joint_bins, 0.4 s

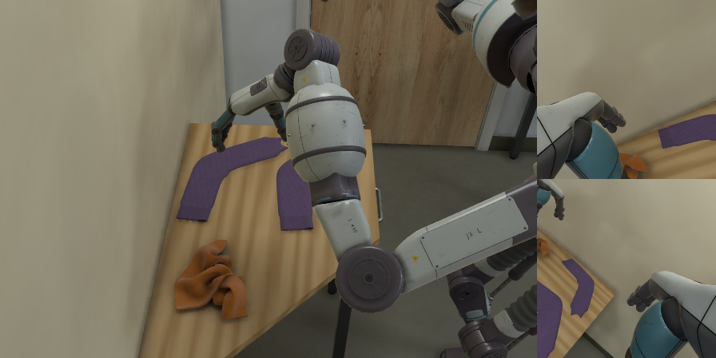R joints 11 60 66 136 84 -109 19, 384 -522 1180, 0 0 -100, 100 0 0, 119, tips 21 -14 152, 30 130 154, 6 130 155. L joints 93 14 -58 111 36 -113 68, 678 -108 1080, 0 0 -100, -100 0 0, 119, tips 22 14 152, 30 -130 154, 6 -130 154. Torso joints 448. Base. Camera 762 948 2010, -8 -70 -71, -99 11 0

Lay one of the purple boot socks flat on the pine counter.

128 129 126 127 127 129 128 255 128 128 128 128 128 128 128 128 128 128 128 128 126 128 129 127 255 128 128 128 128 128 128 128 128 128 128 85 142 97
